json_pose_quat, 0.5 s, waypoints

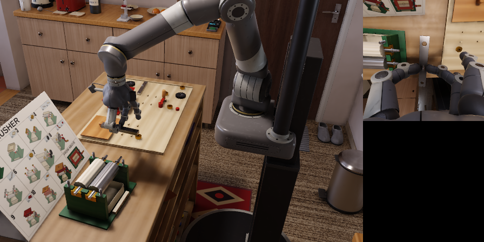R 489 243 173, 0 -2 -100, -5 -100 2, 12, tips 0 -19 159, 30 95 176, 0 16 160, -30 95 176. Base. Camera 36 1229 877, 19 -82 -53, -97 -25 4
{"arm": {"position": [0.489, 0.243, 0.173], "rotation": [0.008, 1.000, -0.027, 0.001], "gripper": 0.012, "thumb": [0.000, -0.019, 0.159], "index": [0.030, 0.095, 0.176], "middle": [0.000, 0.016, 0.160], "ring": [-0.030, 0.095, 0.176]}, "base": [0.000, 0.000, 0.000]}

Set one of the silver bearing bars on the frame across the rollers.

{"arm": {"position": [0.484, 0.349, 0.161], "rotation": [0.005, 0.999, -0.032, 0.000], "gripper": 0.000, "thumb": [0.000, -0.008, 0.152], "middle": [0.000, -0.001, 0.150], "ring": [-0.030, 0.094, 0.176]}}
